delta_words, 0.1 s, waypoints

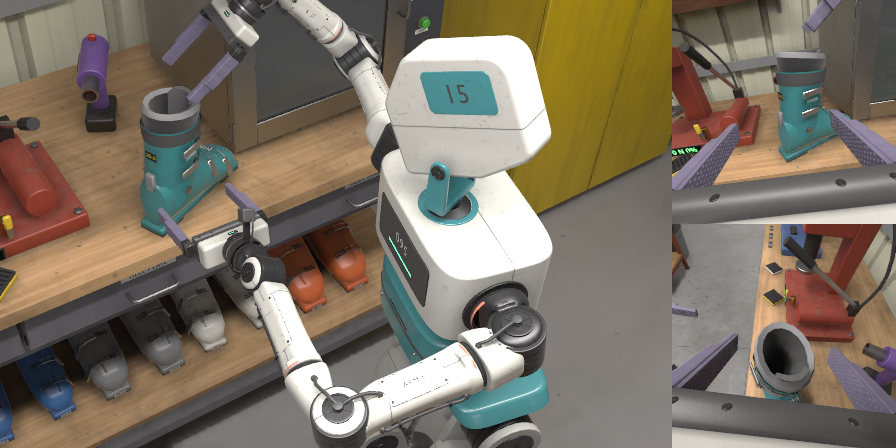R -257 1173 1568, -67 66 -34, -45 0 89, 128. L -214 1296 1342, -53 17 83, 85 1 53, 128. Camera 1516, 3 71 71, 100 -4 0

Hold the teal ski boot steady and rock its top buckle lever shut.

R right 16 up 45 near 1 tipaway 0 L right 0
